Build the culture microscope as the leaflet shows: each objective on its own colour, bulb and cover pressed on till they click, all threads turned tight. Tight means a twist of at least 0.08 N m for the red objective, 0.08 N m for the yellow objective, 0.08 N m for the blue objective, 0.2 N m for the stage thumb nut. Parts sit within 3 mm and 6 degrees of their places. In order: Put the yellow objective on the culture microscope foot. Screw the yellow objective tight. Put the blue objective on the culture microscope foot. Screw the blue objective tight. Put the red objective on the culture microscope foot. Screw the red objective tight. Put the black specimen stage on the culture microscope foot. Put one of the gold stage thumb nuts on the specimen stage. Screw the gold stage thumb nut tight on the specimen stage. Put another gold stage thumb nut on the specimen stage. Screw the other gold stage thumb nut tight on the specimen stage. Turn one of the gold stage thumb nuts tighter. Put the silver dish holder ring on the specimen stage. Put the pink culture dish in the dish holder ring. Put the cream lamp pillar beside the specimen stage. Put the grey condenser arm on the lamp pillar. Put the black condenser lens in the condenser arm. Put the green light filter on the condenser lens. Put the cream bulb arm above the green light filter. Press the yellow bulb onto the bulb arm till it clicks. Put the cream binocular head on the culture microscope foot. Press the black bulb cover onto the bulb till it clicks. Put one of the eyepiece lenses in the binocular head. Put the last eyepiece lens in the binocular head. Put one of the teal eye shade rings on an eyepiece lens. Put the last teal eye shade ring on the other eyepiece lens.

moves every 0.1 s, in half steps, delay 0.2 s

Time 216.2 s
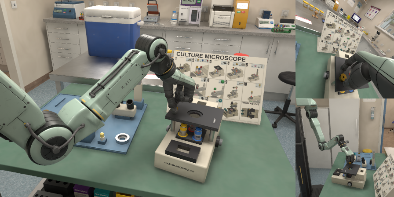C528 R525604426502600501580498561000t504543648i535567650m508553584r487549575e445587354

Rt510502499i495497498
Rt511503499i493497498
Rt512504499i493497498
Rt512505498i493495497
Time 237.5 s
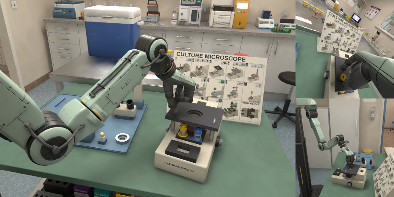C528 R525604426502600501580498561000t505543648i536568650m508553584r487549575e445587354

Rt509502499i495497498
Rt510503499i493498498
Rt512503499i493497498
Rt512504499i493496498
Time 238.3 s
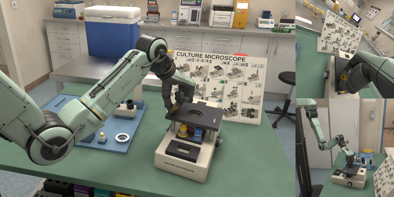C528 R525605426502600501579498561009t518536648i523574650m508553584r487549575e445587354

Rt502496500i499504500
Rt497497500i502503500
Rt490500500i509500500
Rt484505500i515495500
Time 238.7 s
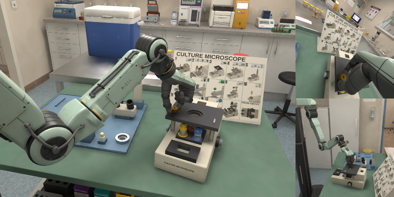C528 R525605426502600501579498561014t521532648i521578650m508553584r487549575e445587354

Rt484509500i514492500
Rt491509499i508492499
Rt500508499i500492499
Rt506508499i496492498
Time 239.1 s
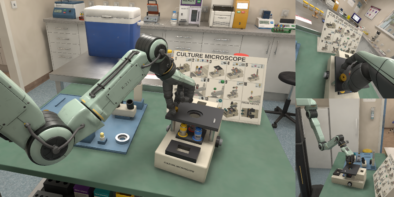C528 R525605426502600501580498561006t503538649i538572650m508553584r487549575e445587354

Rt507507499i495492498
Rt507504500i496495499
Rt507503500i495496499
Rt508503500i494497498
Rt510502499i494497498
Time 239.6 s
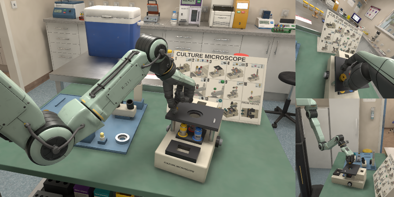C528 R525605426502600501580498561000t505543648i536568650m508553584r487549575e445587354

Rt511503499i493497498
Rt512504499i493496498
Rt512505498i494495497
Rt511507498i496494498
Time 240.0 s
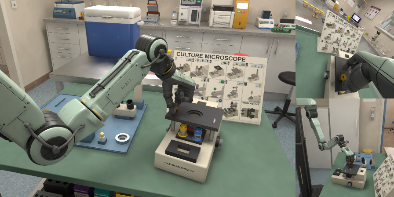C528 R525605426502600501579498561005t510538648i529572650m508553584r487549575e445587354

hold
Rt504498500i498502500
Rt502495500i498505500
Rt500496500i500504500
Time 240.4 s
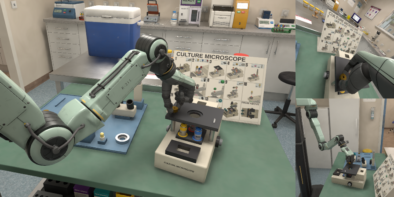C528 R525605426502600501579498561009t519536648i522575650m508553584r487549575e445587354

Rt493498500i506502500
Rt486503500i513497500
Rt483508500i515493500
Rt488509499i511491499
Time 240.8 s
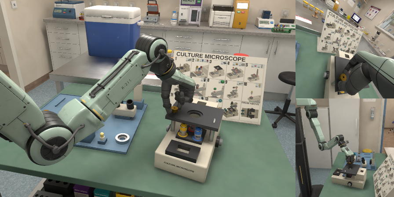C528 R525605426502600501580498561016t519532649i523579650m508553584r487549575e445587354

Rt496509499i503492499
Rt503508499i497492498
Rt507508499i495492498
Rt507505500i496495499
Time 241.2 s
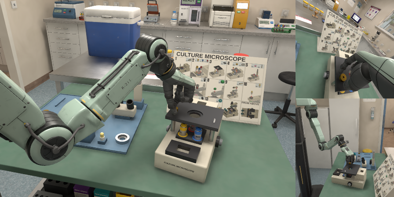C528 R525605426502600501580498561002t503541648i538570650m508553584r487549575e445587354

Rt507504500i496496499
Rt508503500i495496499
Rt509502499i494497498
Rt511502499i494497498
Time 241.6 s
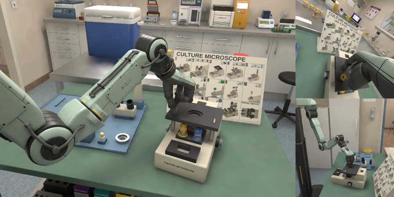C528 R525604426502600501580498561000t505543648i535568650m508553584r487549575e445587354

Rt512503499i493497498
Rt512505499i493496498
Rt511506498i494495498
Rt509507498
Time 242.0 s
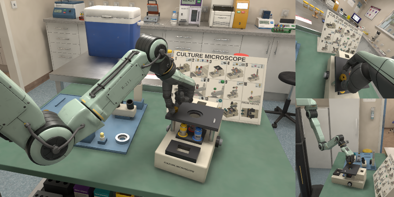C528 R525605426502600501579498561007t513537648i527573650m508553584r487549575e445587354

Rt505499500i498501500
Rt502496500i498504500
Rt501496500i499505500
Rt496497499i504503499
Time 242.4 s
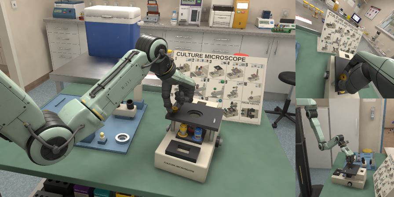C528 R525605426502600501579498561011t521535649i521576650m508553584r487549575e445587354

Rt489501500i511499500
Rt484506500i515494500
Rt485509500i513491500
Rt492509499i506492499
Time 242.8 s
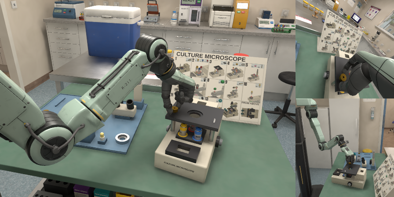C528 R525605426502600501580498561014t513532648i529578650m508553584r487549575e445587354

Rt501509500i499492499
Rt506509499i495492498
Rt508505500i495494499
hold
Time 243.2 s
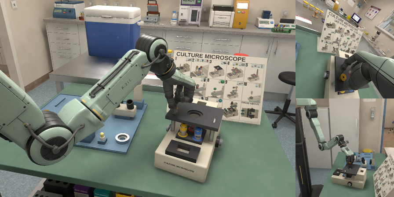C528 R525605426502600501580498561000t504543648i537568649m508553584r487549575e445587354

Rt508503500i496496499
Rt509503499i495497498
Rt511502499i494497498
Rt512503499i493497498
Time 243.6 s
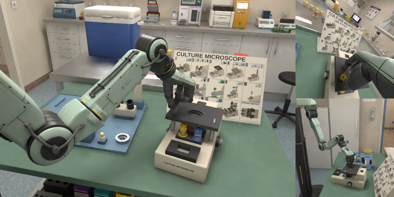C528 R525604426502600501579498561000t506542648i534569650m508553584r487549575e445587354

Rt512504499i493496498
Rt511506498i493495498
Rt509507498
Rt506500499i497500499
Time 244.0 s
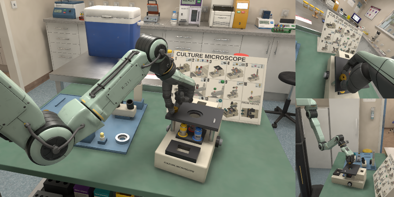C528 R525605426502600501579498561008t515536649i525574650m508553584r487549575e445587354

Rt503498500i498503500
Rt502496500i499505500
Rt498497500i501504500
Rt492499500i508501500
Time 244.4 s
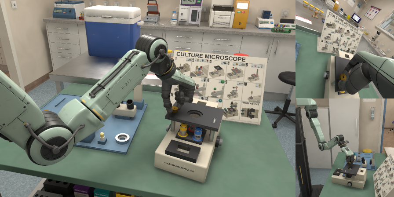C528 R525605426502600501579498561012t521534648i521576650m508553584r487549575e445587354

Rt485504500i514496500
Rt484508500i515492500
Rt489509499i509491499
Rt498509499i502492499
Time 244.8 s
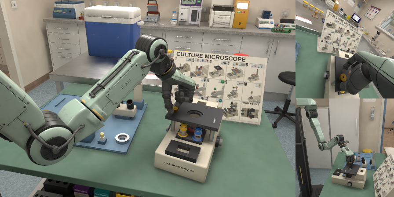C528 R525605426502600501580498561012t509534649i532577650m508553584r487549575e445587354

Rt505508499i496492498
Rt507508499i494492498
Rt507504500i496495499
Rt507503500i496496499
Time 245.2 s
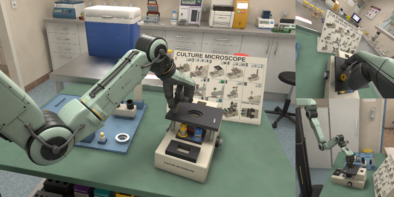C528 R525605426502600501580498561000t504543648i536567649m508553584r487549575e445587354

Rt508503500i495497498
Rt510502499i495497498
Rt511503499i494497498
Rt512503499i493496498
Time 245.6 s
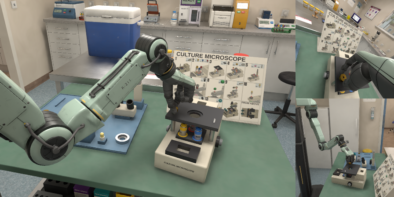C528 R525604426502600501579498561001t506541648i533570650m508553584r487549575e445587354

Rt512505499i493495498
Rt511506498i494494498
Rt509507498
Rt504499500i498502500
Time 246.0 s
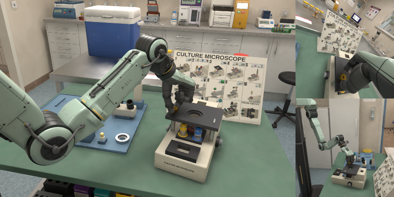C528 R525605426502600501579498561009t516536649i524574650m508553584r487549575e445587354

Rt502496500i499504500
Ri499504500
Rt495498499i505502499
Rt487502500i512499500
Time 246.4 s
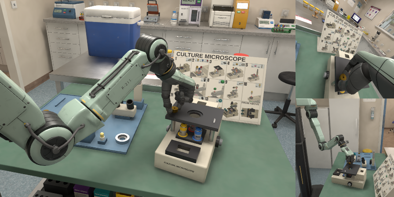C528 R525605426502600501579498561013t521533649i521577650m508553584r487549575e445587354

Rt483507500i516494500
Rt486509500i513492500
Rt495509499i505492499
Rt503508499i498492498
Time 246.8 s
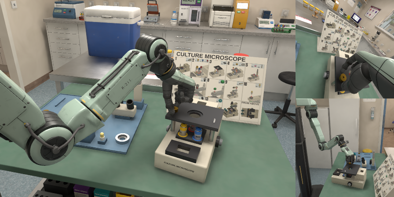C528 R525605426502600501580498561009t506536649i536575650m508553584r487549575e445587354

Rt507508499i494491498
Rt507505500i495494499
Rt507504500i496496499
Rt508503500i496496499
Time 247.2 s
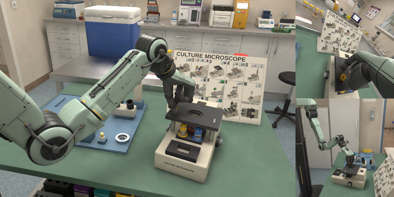C528 R525605426502600501580498561000t505543648i536568649m508553584r487549575e445587354

R500502500t509503499i495497498
Rt510503499i493497498
Rt512503499i493497498
Rt512504499i493496498
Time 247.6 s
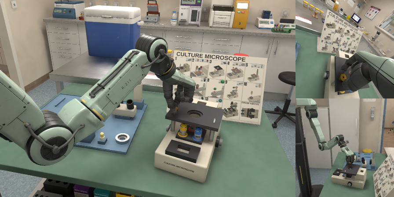C528 R525605426502600501579498561002t507540648i532570650m508553584r487549575e445587354

Rt512506498i494495498
Rt510507498i496494498
Rt505500500i497501500
Rt502497500i498503500
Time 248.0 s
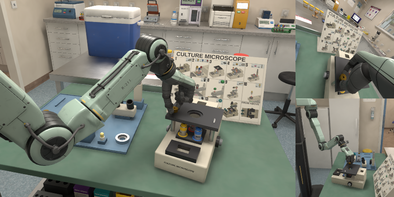C528 R525605426502600501579498561009t517536649i523574650m508553584r487549575e445587354

Rt502496499i499505499
Rt498497499i503503499
Rt490500500i509500500
Rt484505500i514495500
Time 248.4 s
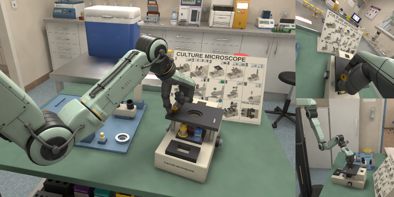C528 R525605426502600501579498561014t521532648i521578649m508553584r487549575e445587354

Rt484509500i514492500
Rt491509500i508492500
Rt500508500i501492500
Rt506508499i496492498
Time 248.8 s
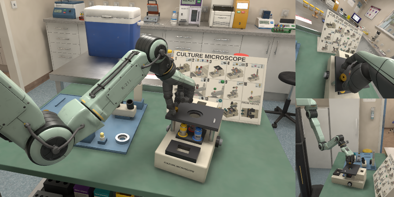C528 R525605426502600501580498561006t503538648i537573650m508553584r487549575e445587354

Rt507508499i494492498
Rt507504500i496495499
Ri497496499
Ri497496498
Rt507504500
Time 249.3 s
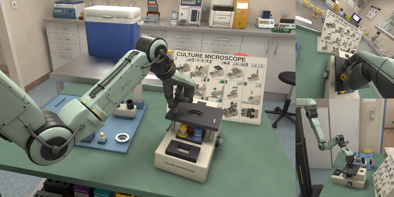C528 R525605426502600501580498561000t505543648i535568650m508553584r487549575e445587354

Ri497496498
Rt507504499i496496498
Rt507504499
Rt507504499
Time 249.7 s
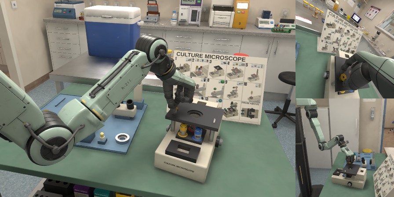C528 R525605426502600501579498561000t506542648i534569650m508553584r487549575e445587354

Ri498495498
Rt500498500i501502500
Rt498496500i503504500
hold
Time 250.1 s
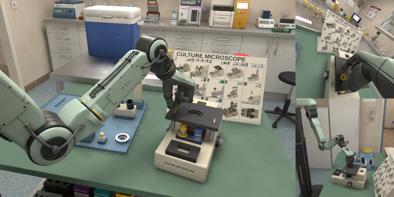C528 R525605426502600501579498561003t507540648i532570650m508553584r487549575e445587354

Rt497499500i503501500
Rt497502500i504498500
Rt496504500i504497500
Rt498504500i502496500
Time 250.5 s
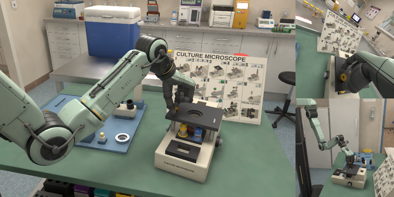C528 R525605426502600501580498561008t505537648i535574650m508553584r487549575e445587354

Rt501505500i499495499
Rt505507500i496493499
Rt507508499i494492498
Rt508505500i496495499
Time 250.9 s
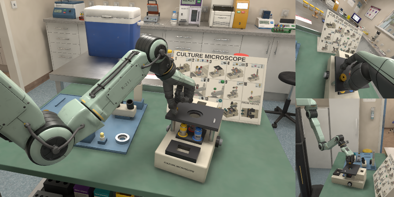C528 R525605426502600501580498561001t502541648i538569650m508553584r487549575e445587354

Rt507504500
hold
Ri497495498
hold
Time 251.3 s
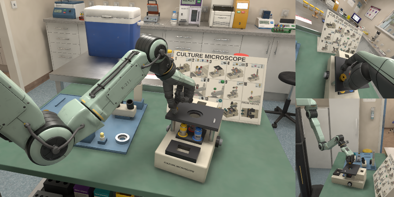C528 R525605426502600501579498561000t504542648i536568650m508553584r487549575e445587354

hold
hold
hold
hold
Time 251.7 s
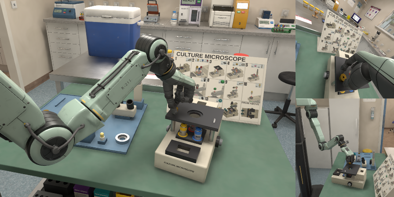C528 R525605426502600501579498561000t505542648i535569650m508553584r487549575e445587354

Rt505506499
Rt501502500i500498499
Rt498499500i503502500
Rt498497500i503503500
Rt502495500i499505500
Rt508492500i492507500
Rt514492500i487507500
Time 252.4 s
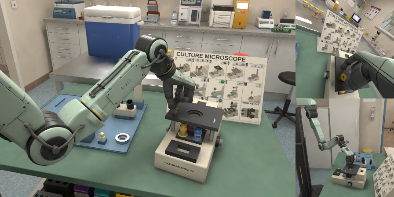C528 R525605426502600501579498561003t503540648i538571650m508553584r487549575e445587354

Rt513494500i487505500
Rt499501500i500500501m500500501
Rt502500500i496502500m500499505r500500504
Rt503500500r500500505
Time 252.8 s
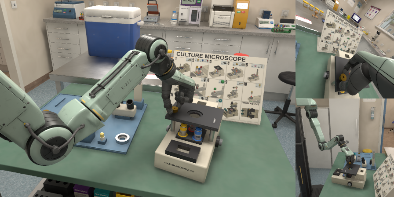C528 R525605426502600501580498561015t517532648i523579650m508553584r487549575e445587354

Rt505504500i495498500
Rt502506500i498496500
Rt501502500i500495500
Rt501499500i501494500
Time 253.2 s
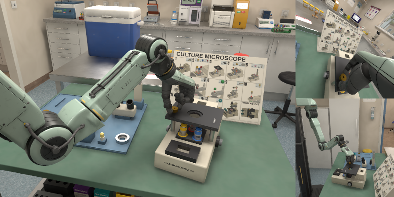C528 R525605426502600501580498561012t519534649i521579650m508552589r486549580e445587354

Rt501504499i501496499r500500499
Rt501510498i501493498m500500498r500500497
Rt501515496i501490496m500500496r500500496
Rr500500496
Ri502489497m500500496r500500497
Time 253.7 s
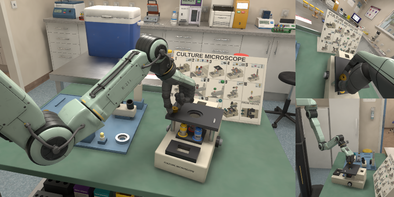C528 R526605426502600501580498561010t519534649i521575650m508553589r486549579e445587354

Rt502512497m500500496r500500497
Rm500500496r500500497
Rm500500496r500501497
Rm500500496r500501497
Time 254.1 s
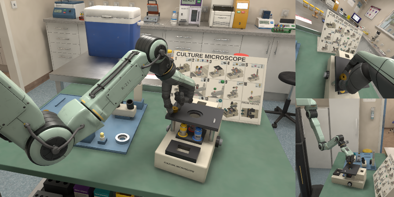C528 R525605426502600501580498561009t519536648i521576650m508553583r487549574e445587354

hold
Ri501489497m500501497r500501497
hold
hold
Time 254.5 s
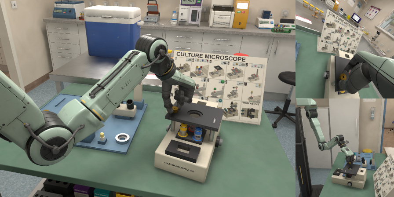C528 R525605426502600501580498561009t519536649i521575650m508553578r486550570e445587354

Rr500501499
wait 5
Rt501506498i501494498m500500501r500500501
Rt500496500i500504500m500500503r500499502
Rt498496500i502505500m500500504r500499503
Rt492498500i507502500r500499503
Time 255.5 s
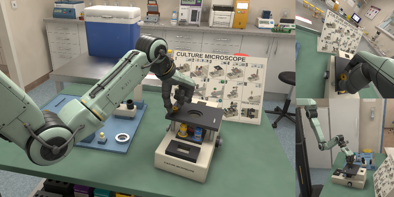C528 R525605426502600501580498561011t519535648i521576650m508554577r486551568e445587354

Rt486503500i513497500m500500502r500500503
Rt485508500i515492500m500500502
Rt490509500i509492500m500500502
Rt499510500i501491499m500500502r500500501
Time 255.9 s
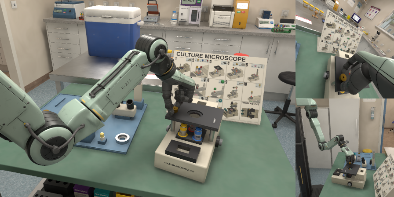C528 R525605426502600501579498561010t505535649i535575650m508554581r486550572e445587354

Rt507511499i495489497
Rt510512499i493488497r500499501
Rt511507500i495492498m500500501
Rt511506500r500500501
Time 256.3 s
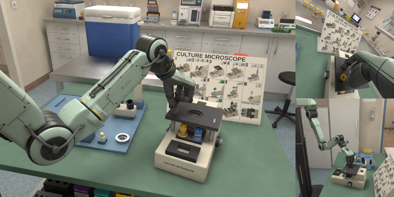C528 R525605426502600501580498561000t503544648i536568649m508554583r486550573e445587354

Rt511506499i495493497
Rt512507498i494493496
Rt512507497i493492496
Rt512509497i494492496m500500501
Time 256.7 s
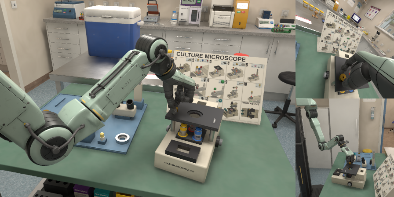C528 R526605426502600501579498561002t507541649i533570651m508554584r486550574e445587354

Rt511510496i494491496
Rt510511496i495490496r500500501
Rt509512497
Rt503498500i498502500
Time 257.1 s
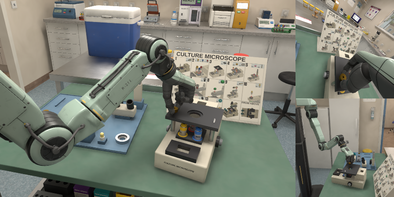C528 R526605426502600501579498561007t515537649i524574650m508554585r486550574e445587354

Rt501495500i499506500
Ri500506500
Rt495498500i505503500
Rt489502500i511498500
